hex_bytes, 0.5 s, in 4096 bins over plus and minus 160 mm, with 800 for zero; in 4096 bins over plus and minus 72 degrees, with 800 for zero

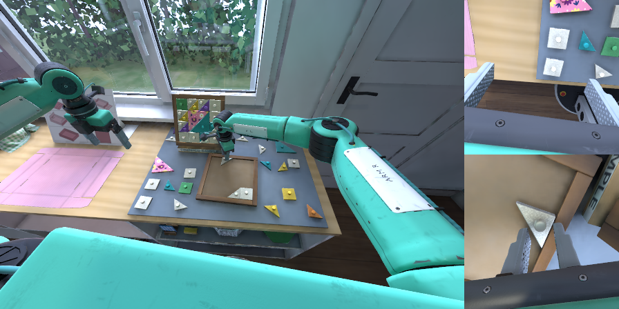R -32 586 505, 0 100 0, -40 0 92, 29. L -412 373 377, 0 100 0, 99 0 -15, 110. Base. Head 9 49. Camera 1401, 0 75 66, 100 0 0

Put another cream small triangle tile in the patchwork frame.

35A7EF7797FF7FA9E0BDD8028047FF800800800000800800800800800
